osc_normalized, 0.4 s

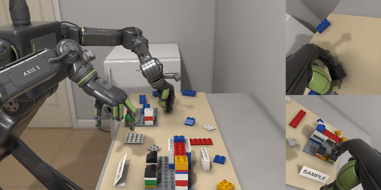R 447 -251 973, 0 1 -100, 100 1 0, 84, tips 14 -3 124, 23 96 126, 6 96 126, -10 40 66, -22 39 59. L 531 169 841, 0 0 -100, -31 -95 0, 26, tips 15 -25 124, 23 -66 125, 6 -65 125, -10 -40 63, -21 -39 56. Base. Camera 680 -878 1312, -22 91 -36, 98 22 -5

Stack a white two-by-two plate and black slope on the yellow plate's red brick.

[0.001, 0.002, 0.000, 0.000, 0.000, 0.000, -0.75, 0.000, 0.000, 0.000, 0.000, 0.000, 0.000, 0.000, 0.000, 0.000, 0.000, 0.000, 0.000, 0.000, 0.000, 0.000, 0.005, -0.346, 0.234, 0.001, -0.002, -0.569, 0.77, 0.000, 0.000, 0.000, 0.000, 0.000, 0.000, 0.000, 0.000, 0.000, 0.001, 0.002, -0.016, -0.003, -0.005, -0.020, 0.000, 0.000, 0.000]
